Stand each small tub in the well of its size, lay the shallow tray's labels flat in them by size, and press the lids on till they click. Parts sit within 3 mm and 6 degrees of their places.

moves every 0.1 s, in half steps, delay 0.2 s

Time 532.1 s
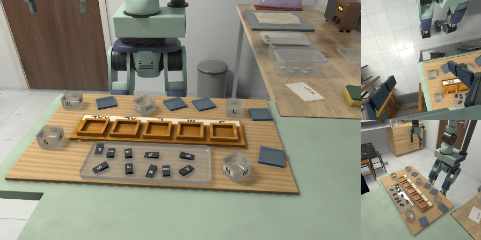C534 R405555486499600500600501499138e457444543

hold
B503503500
B510509500
B516516500
B519519500
B515515500
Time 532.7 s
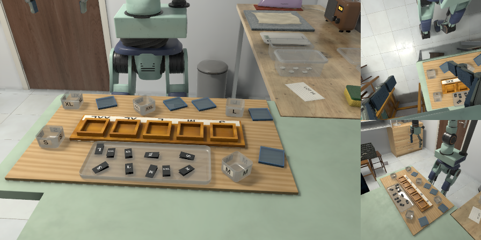C534 R408555482500600500600500499138e461444539

hold
hold
hold
hold
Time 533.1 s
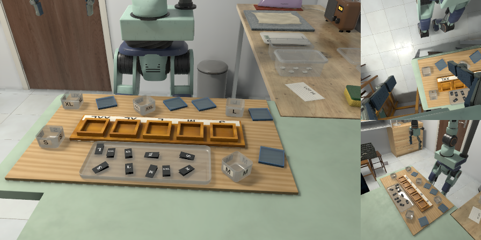C534 R412555478499600500600501499138e465444535

hold
hold
R501516486500500500460
R502534467500502500460
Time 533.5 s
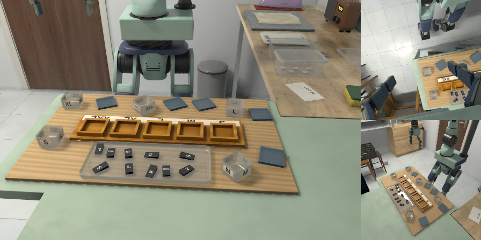C534 R412555478499600500600501499138e464444535

R502554449500504500460
R502568439500504500460
R504574435500504500460
R504578435498504501473
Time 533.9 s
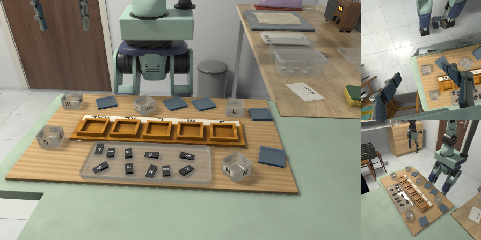C534 R412564470500600500600500497106e463445525

R502582439
R501586445497504500500
R501590458497504500500
R502592467498504501500
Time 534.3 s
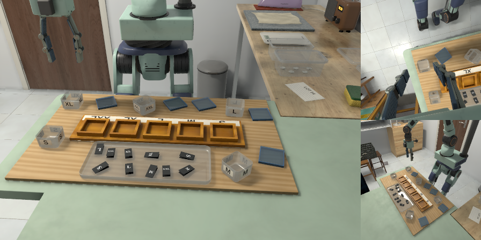C534 R413584455500600501600500494072e460453498

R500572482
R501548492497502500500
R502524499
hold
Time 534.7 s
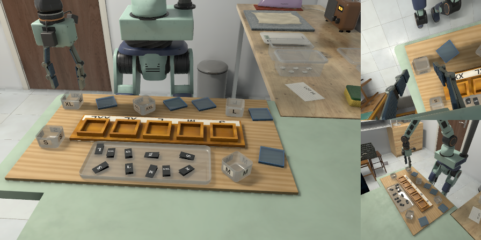C534 R413600451500600500600500492072e455461486

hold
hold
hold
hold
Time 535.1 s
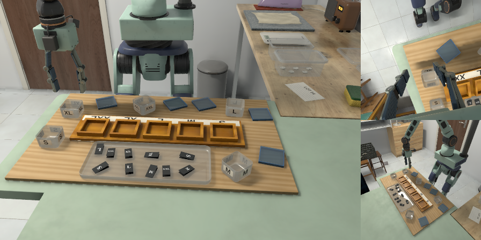C534 R414601451500600500600500492072e455461486

R507496468500504500500
R515494439500506500500
R518500431501506502500
R516504440500506500500
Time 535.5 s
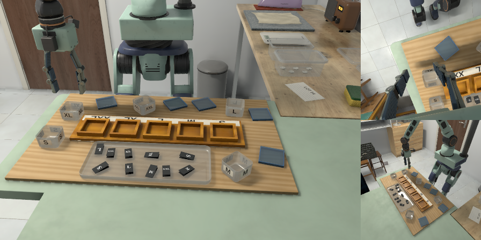C534 R415600444500600499599500490072e456463484

R511504466
R504502489
hold
hold
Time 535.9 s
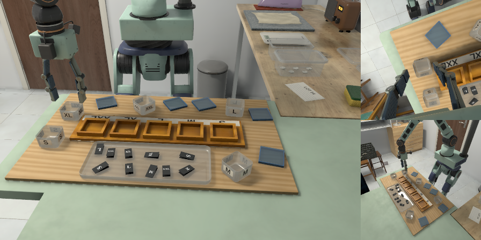C534 R418601436500600500599500487072e458466479

R502518496
R505536493
R503538495
R500526497
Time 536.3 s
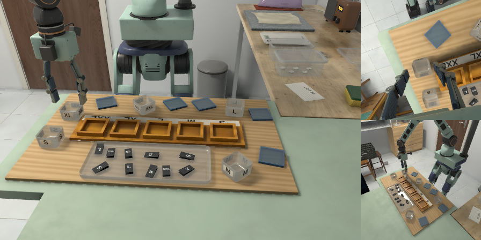C534 R418605436500600500599500487072e457468477

R500514500
R500506500
R500504500
hold
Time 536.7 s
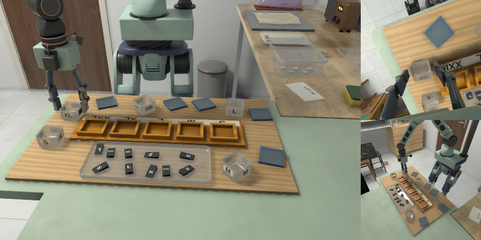C534 R418608435500600500599500487072e456470475

hold
hold
R500498500500500500478
hold
R500500500
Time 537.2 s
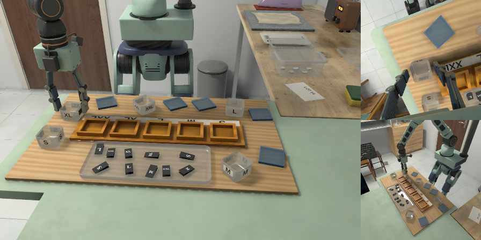C534 R418609435500600499599500487071e456470475

hold
hold
hold
R500494500
R500480500e515490506
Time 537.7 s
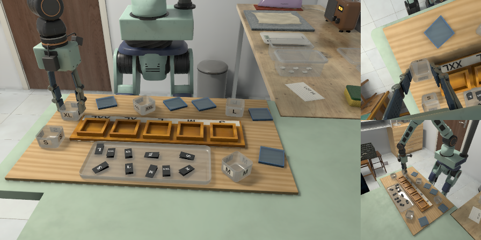C534 R418609435500600499599500487053e456470475

R509466495e526484513
R527456486e531478519
R547458475501498502500
R565468465501496502500
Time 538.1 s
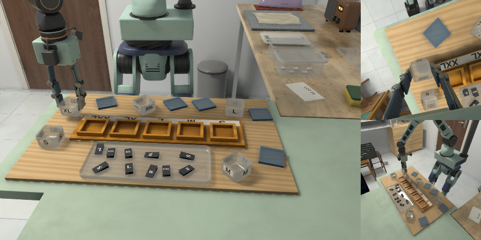C534 R421602434500600499599500487053e461467478

R577484458500496500500
R578492457
R579498458500498500500
R580500455500496500500
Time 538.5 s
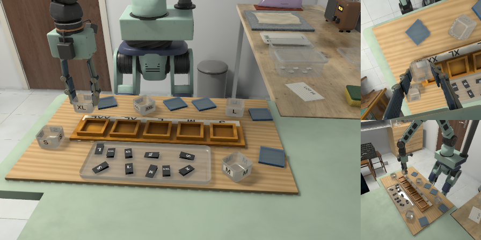C534 R437597426500600499599500489053e470465479

R580504455
R580508455500496500500
R566512464
R545514476499498498500
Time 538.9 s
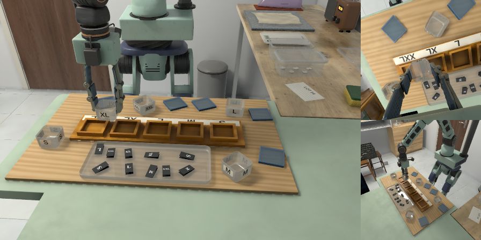C534 R454598416499600500600501492053e479468476

R524512488
hold
hold
hold
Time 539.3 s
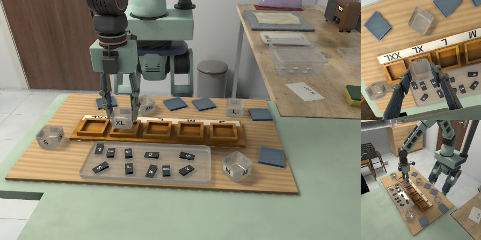C534 R461600413500600499600500493053e482471475

hold
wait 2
R503498500
R503498500500498500500
R503500500498498501500
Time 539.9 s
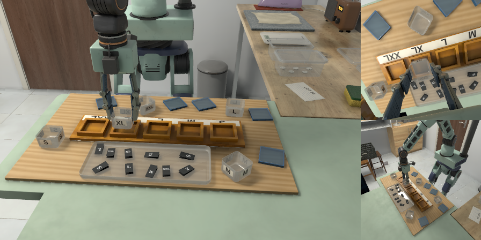C534 R461600413500600499600500493053e482470475

hold
hold
hold
R498508501
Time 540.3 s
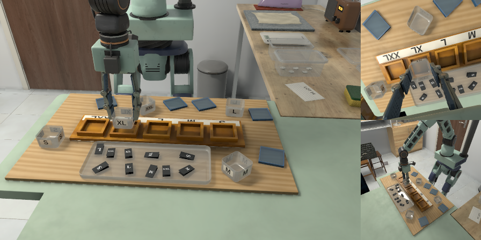C534 R462600413499600498600501494053e482470475

R501516502
R501522502
R500522500
R500518500
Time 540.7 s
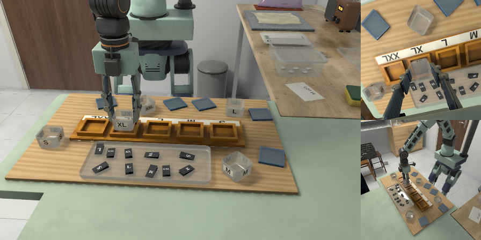C534 R462603413499600498600501494053e482472474

R502510499
R500504500
hold
hold
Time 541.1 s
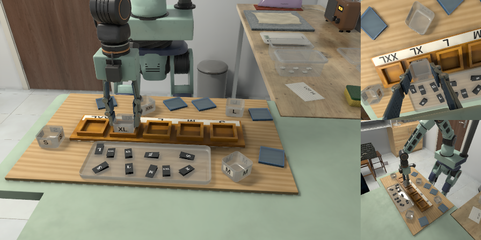C534 R462606413499600498600500494053e482473472

R500502500500500500513
hold
hold
hold
R500484500e506494508
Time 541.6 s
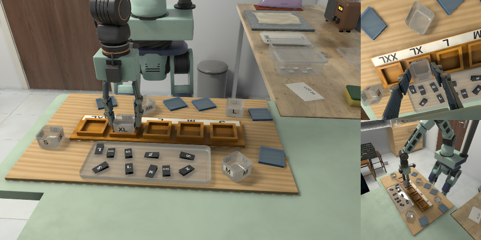C534 R462606413500600499600500494064e482473472

R499456498e509480521
R506448516500488500500
R514464545500468500500
R524486571502452499500
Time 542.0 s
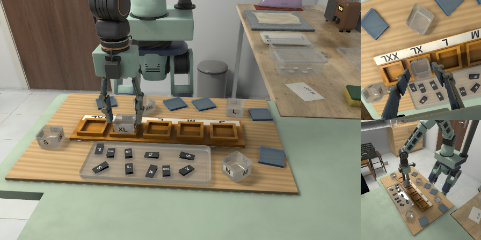C534 R462602413500600498600500494066e483471474

R527494584503442500500
R529500590501438502500
R531508591501438502500
R525514575503448500500
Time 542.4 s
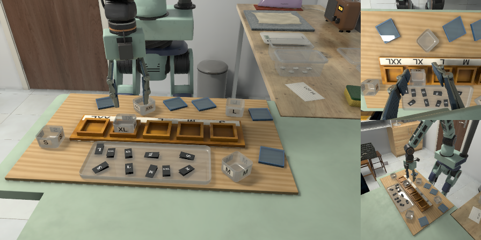C534 R467597429500600499595501532066e480459488

R515522547504462499500
R508520522502478499500
R502510509502490499500
hold
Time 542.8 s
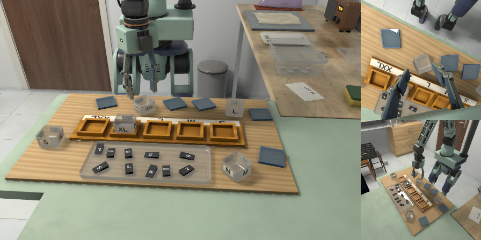C534 R471600443500600499578501563066e478457491

R500500500
hold
R500510500500502500506
R499528498
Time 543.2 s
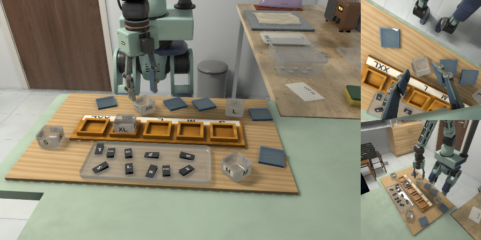C534 R471601444500600500576500565066e478457491

R499538498
R500532500
R501520502
R500510500
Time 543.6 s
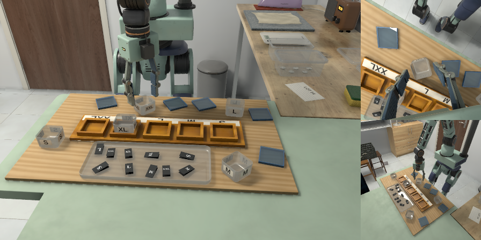C534 R471607443500600500577500564072e478460486

R500506500
R500502500
R500500500
hold
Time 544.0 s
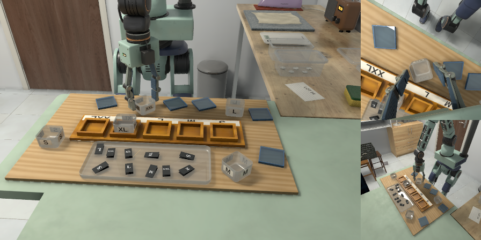C534 R471609444500600500577500564072e478461485

hold
R500500500500500500475
hold
hold
hold
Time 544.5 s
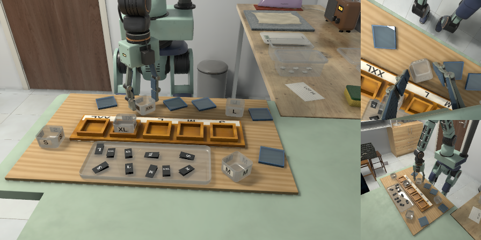C534 R471609444500600500577500564066e478461485

hold
hold
R500494500
R500480500
R497460497500506500500
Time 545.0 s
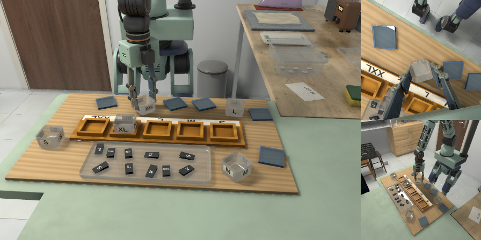C534 R471609444500600500577500564052e478461485

R491438492500520500500
R478428479500530500500
R458434462501534502500
R441450447503538500500e498502494
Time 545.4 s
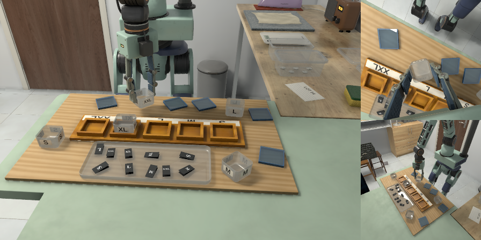C534 R470600443500600499581500559052e478457491

R429472439502540499500
R424492433500540500500
R420504431498540501500
R426520434498540501500
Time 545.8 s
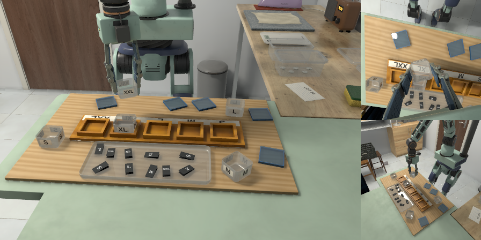C534 R457589431500600500595500530052e476459488

R435540442498538501500
R449550457498534501500
R474546478498524501500
R492530494497512503500
